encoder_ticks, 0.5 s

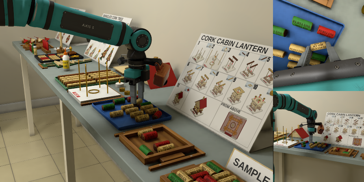R joints 6 0 107 0 73 55, 639 -65 31, 0 0 -100, 88 48 0, 43. Camera 49 -1037 431, 49 81 -31, 86 -52 0
2121,2043,3271,2048,2874,2671,43

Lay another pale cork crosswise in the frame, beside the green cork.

2161,2023,3242,2049,2923,2570,39
